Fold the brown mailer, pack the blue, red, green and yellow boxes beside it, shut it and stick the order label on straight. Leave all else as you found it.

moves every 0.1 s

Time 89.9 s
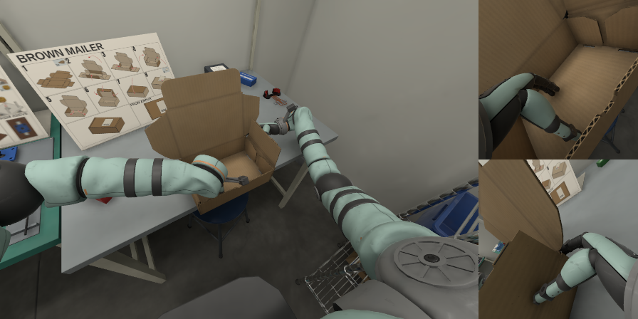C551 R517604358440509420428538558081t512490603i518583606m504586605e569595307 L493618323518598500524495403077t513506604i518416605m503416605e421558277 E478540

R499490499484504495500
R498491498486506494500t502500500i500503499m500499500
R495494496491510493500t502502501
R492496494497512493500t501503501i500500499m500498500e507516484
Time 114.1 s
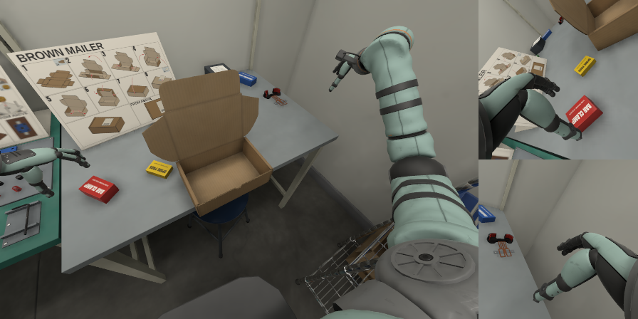C551 R585564396486593533538474589079t513494604i518585605m503585605e603571303 L404591306502600506463506407074t512504605i518417605m504418605e371538213 E478540

L473499504499496500500
L486499501
L496499500
hold
L500498499
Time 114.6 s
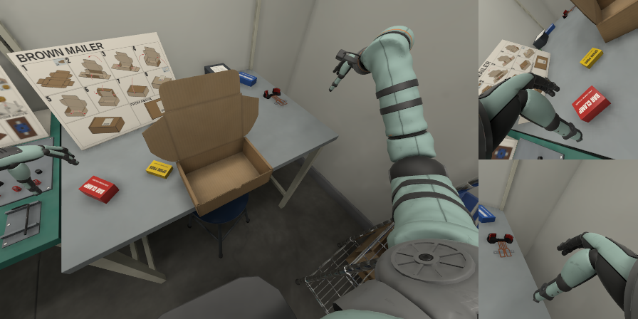C551 R585564396486593533538474589079t513494604i518585605m503585605e603571303 L398592307502600505465505407075t512505605i518417605m504417605e370538213 E478540

hold
hold
R500498498
R499497496
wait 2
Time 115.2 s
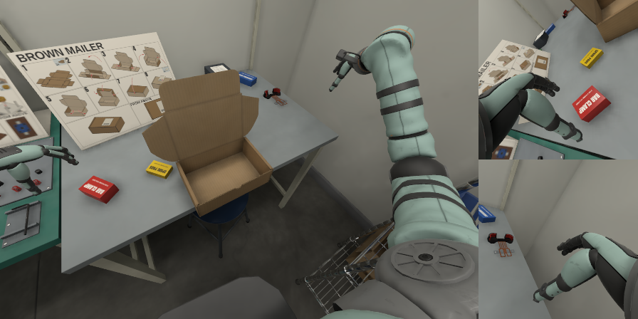C551 R585564396486593533538474589079t513494604i518585605m503585605e604571303 L398591307502600505465505407075t512505605i518417605m504417605e370538212 E478540

hold
L507511504
L514524509t500499500i500501500m500501500
L517532511t501496501i499504501
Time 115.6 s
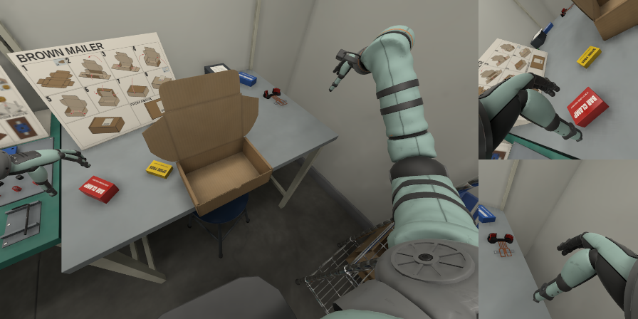C551 R585564396486593533538474589079t513494604i518585605m503585605e603571303 L402599309502600505465505407074t512504605i518417605m504417605e370541216 E478540

L516536510t500499500i500502500m500502500e503518521
L511535506500500500500t500496501i500504501
L505531501t500488501i500508501m500504500
L501524499t500498499i500501500m500502500
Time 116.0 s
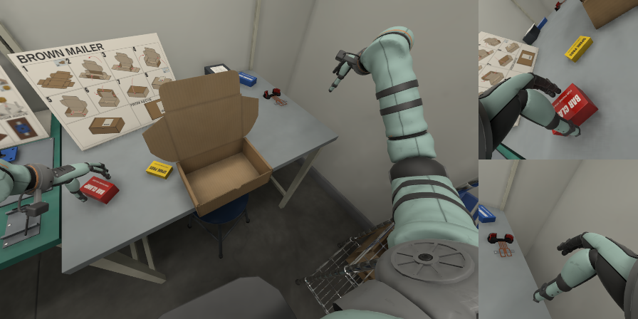C551 R585564396486593533538474589079t513494604i518585605m503585605e603571303 L406615312502600504465505407061t513496606i518424606m504420605e371549222 E478540

L500515498t500496500i500503500m500502500
L500507499t500506499i500497499
Lt500498500i500501500m500502500
L500499499t501487500i500507500m500506500
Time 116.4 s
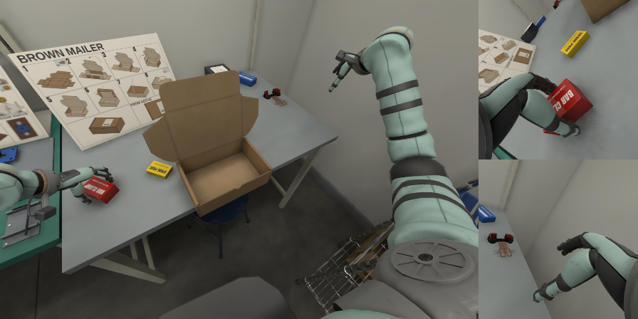C551 R585564396486593533538474589079t513494604i518585605m503585605e604571303 L406618312502600505465505407063t513498605i518423606m504421605e372552223 E478540

Lt500499499i500501500m500502500
Lt500498499i500504499m500506500
Lt500496499i500508499m500510500
Lt500491500i500510500m500512500
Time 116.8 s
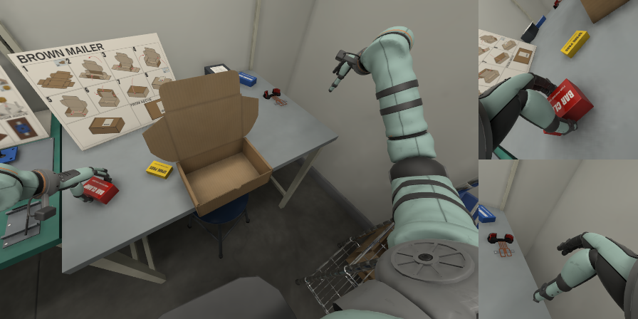C551 R585564396486593533538474589079t513494604i518585605m503585605e603571303 L406618312502600505465505407047t513491605i518431605m504431606e372552223 E478540

Lt500497500i500501500m500499500
Lt501486499i500506500m500500499
Lt502474495i499513498m500504498
Lt502473494i499516498m500508498
Lt502470492i499522496m500513498
